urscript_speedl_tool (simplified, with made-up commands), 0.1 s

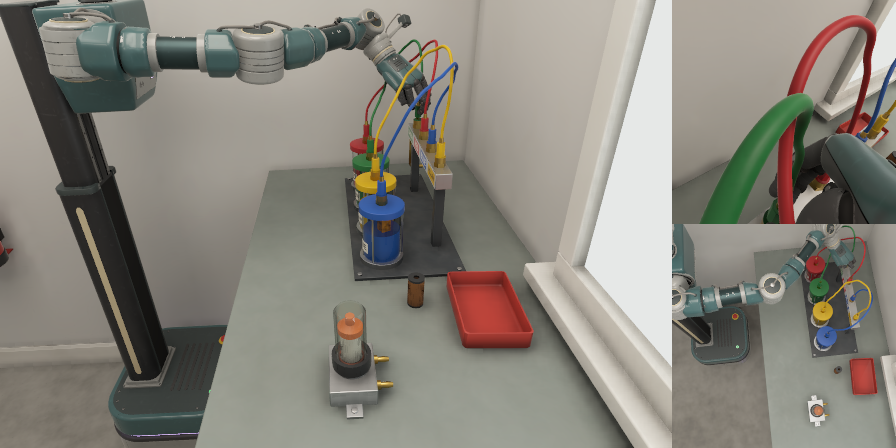R 187 313 1125, 30 94 18, 51 0 -86, 21, tips 15 29 125, 24 65 126, 7 65 126, -10 40 66, -22 39 59. Base. Camera 1356, -2 49 87, 100 5 0

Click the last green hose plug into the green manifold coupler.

speedl(in_tool([-0.001, 0.001, 0.005, -0.06, 0.01, -0.02]), a=5)
rq_move(220)
set_thumb([0.001, 0.029, 0.000])
set_index([0.000, -0.030, 0.000])
set_middle([0.000, -0.029, 0.000])
set_ring([0.000, 0.000, 0.000])
set_little([0.000, 0.000, 0.000])
set_base([0.000, 0.000, 0.00])
